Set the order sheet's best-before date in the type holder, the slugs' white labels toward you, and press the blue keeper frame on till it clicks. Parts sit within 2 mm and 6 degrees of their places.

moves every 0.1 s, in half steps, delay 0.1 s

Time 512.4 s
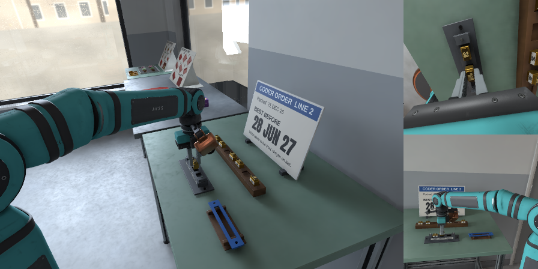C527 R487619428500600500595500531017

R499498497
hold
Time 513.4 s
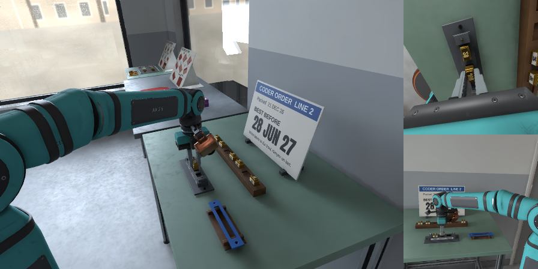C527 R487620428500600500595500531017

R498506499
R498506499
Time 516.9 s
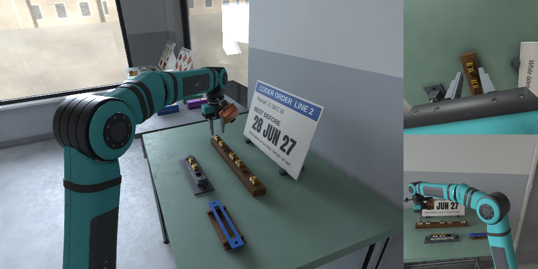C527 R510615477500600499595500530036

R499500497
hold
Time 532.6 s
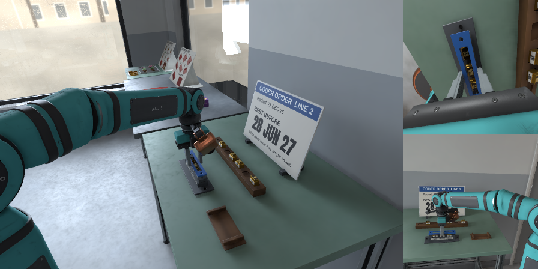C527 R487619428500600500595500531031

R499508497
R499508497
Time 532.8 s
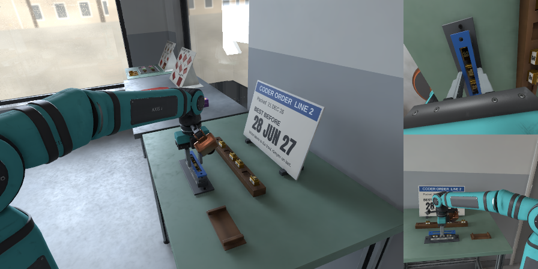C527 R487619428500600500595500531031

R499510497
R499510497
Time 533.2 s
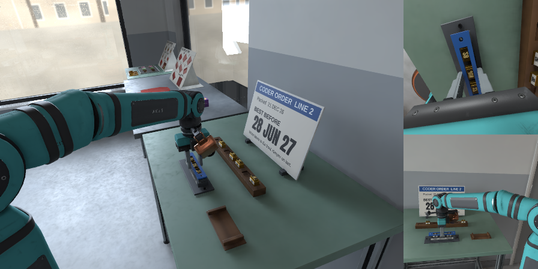C527 R487622428500600500595500531031

R499508497
hold
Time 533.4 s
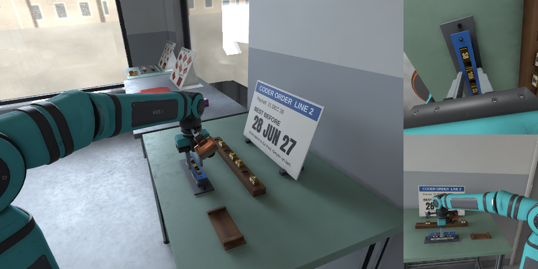C527 R487622428500600500595500531031

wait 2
R499502497
R499500497500500500533
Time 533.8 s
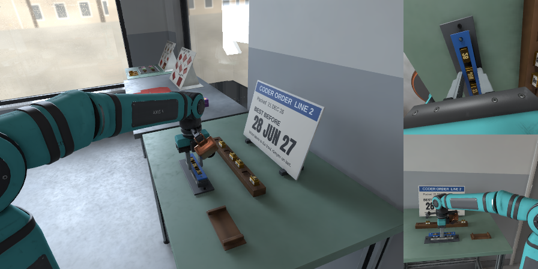C527 R487622428500600500595500531031

hold
R499496497
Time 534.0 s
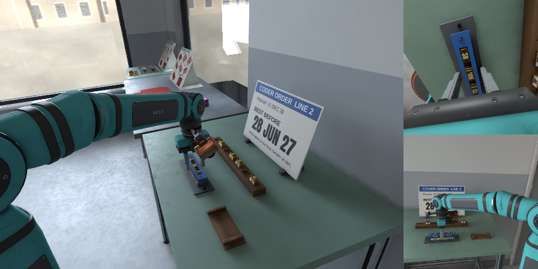C527 R487622428500600500595500531064

hold
hold
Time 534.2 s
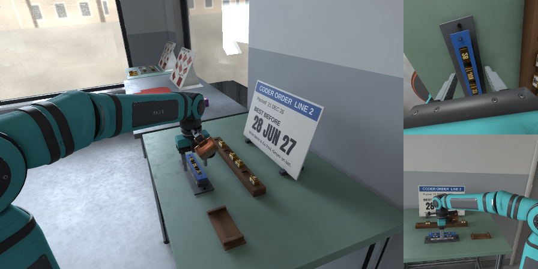C527 R487622428500600500595500531064

R499492497
R499484497
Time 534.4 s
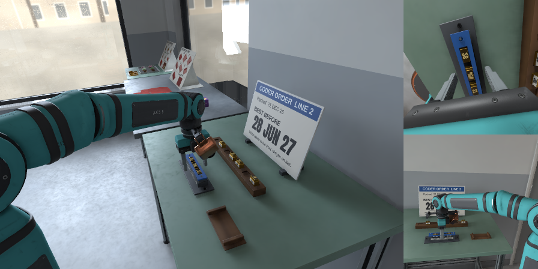C527 R487622428500600500595500531064

R499466497
R497448497
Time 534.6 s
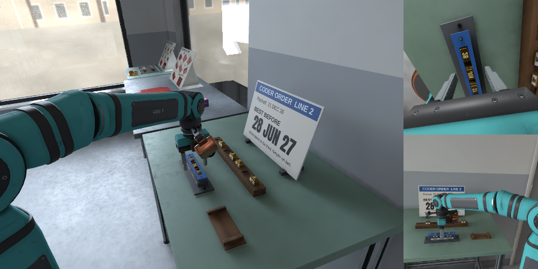C527 R487620428500600500595500531064

R489430494
R476422490
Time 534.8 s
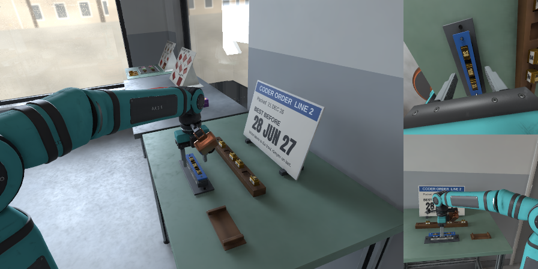C527 R486615428500600500595500531064

R459416485
R443418482
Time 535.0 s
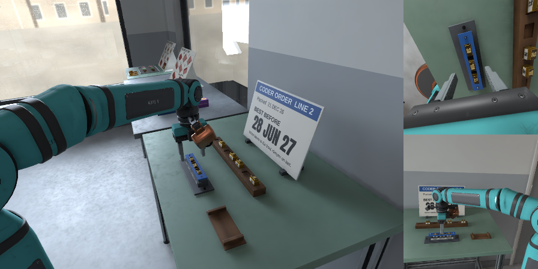C527 R484608427501600500595499531064

R447422481
R459434485
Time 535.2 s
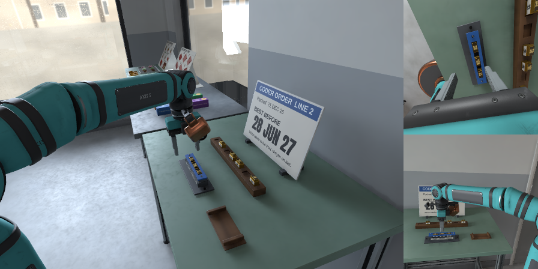C527 R479601425501600500595499531064

R478456491
hold
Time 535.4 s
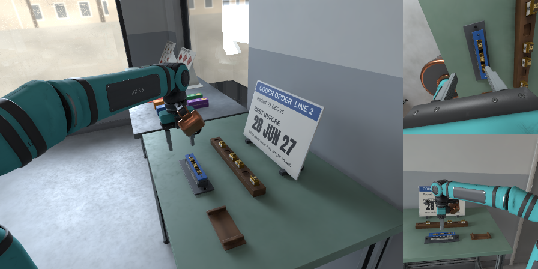C527 R476596425501600500595499531064

R497492497
hold
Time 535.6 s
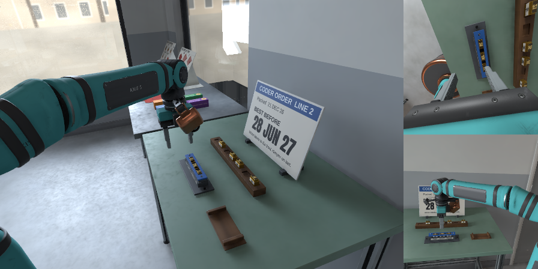C527 R476596425501600500595499531064

hold
hold
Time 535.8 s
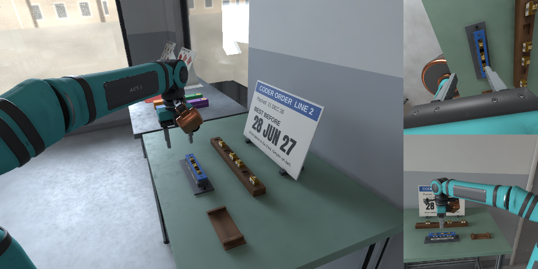C527 R476596425500600500595500531064

hold
hold
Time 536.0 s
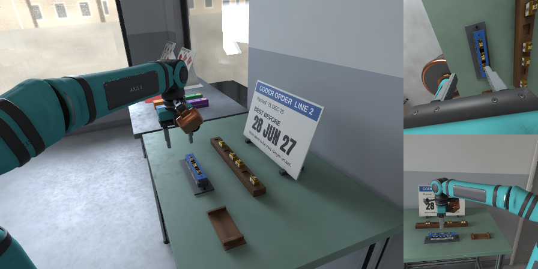C527 R476596425500600500595500531064

hold
hold
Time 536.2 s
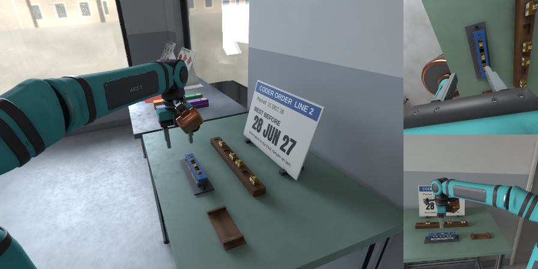C527 R476596425500600500595500531064

hold
hold
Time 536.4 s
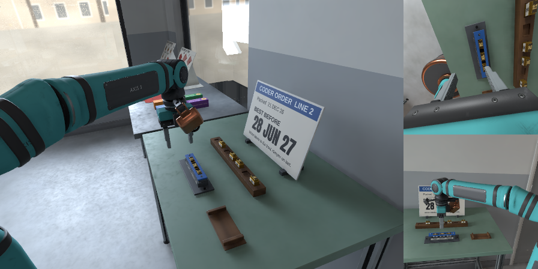C527 R476596425500600500595500531064

done
